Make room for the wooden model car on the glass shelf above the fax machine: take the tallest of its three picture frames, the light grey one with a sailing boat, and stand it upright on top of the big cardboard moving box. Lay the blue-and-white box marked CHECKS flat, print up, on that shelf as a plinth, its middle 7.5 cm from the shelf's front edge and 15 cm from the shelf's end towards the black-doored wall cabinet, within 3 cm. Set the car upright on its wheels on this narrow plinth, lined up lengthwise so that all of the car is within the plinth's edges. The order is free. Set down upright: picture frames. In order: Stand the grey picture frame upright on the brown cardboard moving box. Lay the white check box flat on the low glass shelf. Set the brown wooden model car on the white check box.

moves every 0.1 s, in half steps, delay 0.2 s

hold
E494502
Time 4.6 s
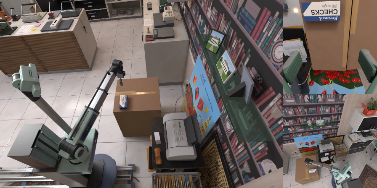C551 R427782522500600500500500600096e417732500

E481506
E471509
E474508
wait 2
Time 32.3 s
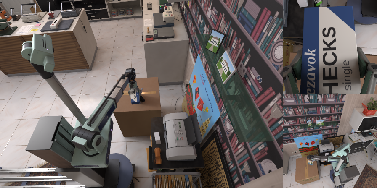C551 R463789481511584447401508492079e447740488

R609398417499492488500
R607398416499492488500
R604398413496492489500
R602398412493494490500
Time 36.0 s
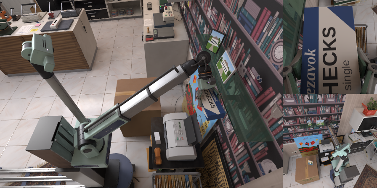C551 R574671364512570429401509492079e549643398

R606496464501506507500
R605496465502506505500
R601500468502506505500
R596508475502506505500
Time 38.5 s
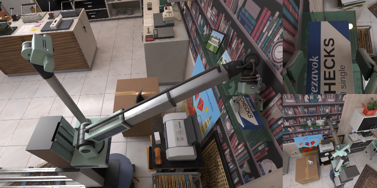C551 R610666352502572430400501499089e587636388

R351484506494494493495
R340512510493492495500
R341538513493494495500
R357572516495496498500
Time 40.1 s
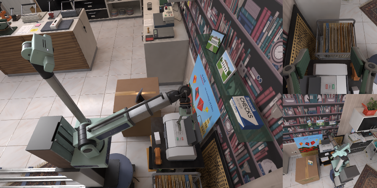C551 R546733361502566425400500497073e521701396

R420648513498500499496
R416646513
R412644511500500500500
R410642511
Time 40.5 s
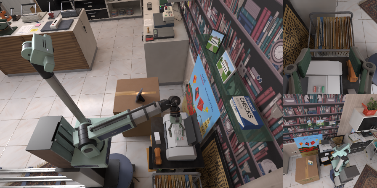C551 R532759363502565424400500498069e508724398

R408640510499498502497
R408640510
R412642511500500500500
R417646509
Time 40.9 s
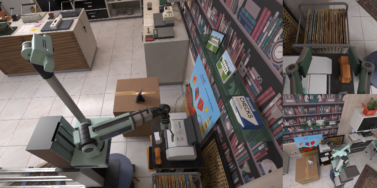C551 R517783365503564423400500497066e492744399

R426648509500500500500
R436648507
R447648507499500502497
R463636505
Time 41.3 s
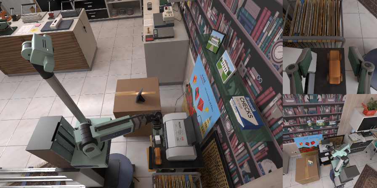C551 R504809366503563422400500496066e480765400

R477620503
R488592501
R493566501
R497536501
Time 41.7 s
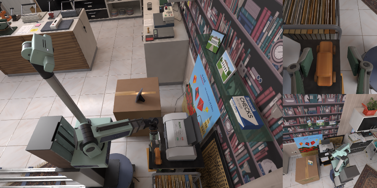C551 R498830367503563422400500497063e477783401

hold
hold
hold
R509510491494502499500
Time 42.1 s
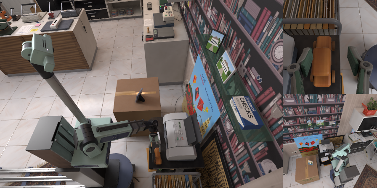C551 R498835367502563422400500497063e477787401

R517522481489504500500
R527538473485508500500
R528550471483508499500
R520560478
R512564488
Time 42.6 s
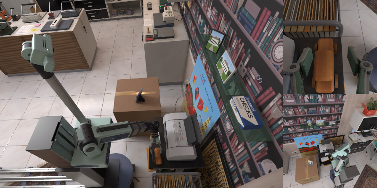C551 R501839363500558419400500500063e483795400

R504564495
R503564499
R500556500
R499544502500500500500
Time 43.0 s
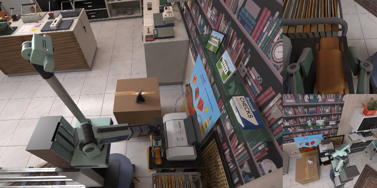C551 R503850361499555416400500501063e485806400

R499526502
hold
hold
R500500500500500500474
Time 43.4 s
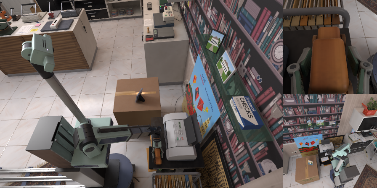C551 R503857361499554416400500501063e486811400

hold
hold
hold
hold
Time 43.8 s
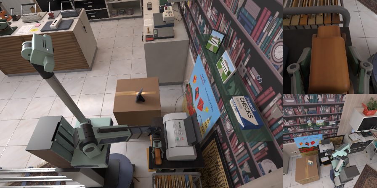C551 R503857361499554416400500501050e486811400

hold
hold
R500500500500500500492
hold
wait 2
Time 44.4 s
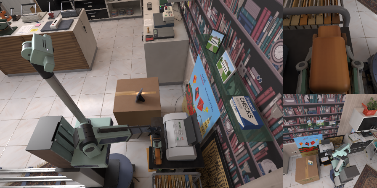C551 R503857361499554416400500501043e486811401

hold
R500488500
R498474499
R496454500
R492446499
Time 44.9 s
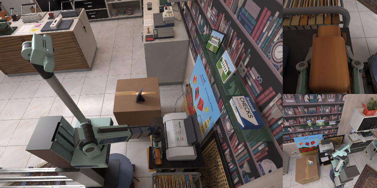C551 R503856361499554416400500501043e485810400

R489450500
R489460500
R493476501
R496490500
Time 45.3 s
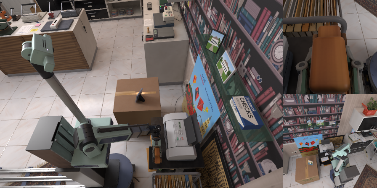C551 R502847361499555416400500501043e483802400

hold
hold
hold
hold
R500480500
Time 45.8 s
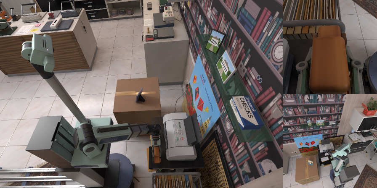C551 R501846361499554416400500501043e483801400

R500458500
R503424499
R507396499
R514368498
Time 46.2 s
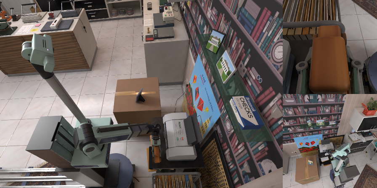C551 R501842361499555416400500501043e483796400

R523348497
R534338497498498499500
R541334496
R551336494
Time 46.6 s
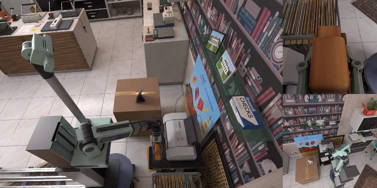C551 R504819361499555417400500501043e484775399

R558338493
R567340492
R571342492496498498500
R574344491
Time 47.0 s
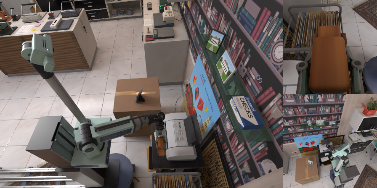C551 R513791360500555417400500501043e491752398

R576344492
R578344491
R578344493
R578344491498498499500
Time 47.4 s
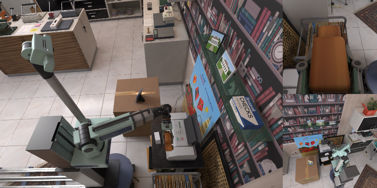C551 R525764359500555416400501500043e503730398

R578344491
R578346493
R578346493
R578346493496498498500
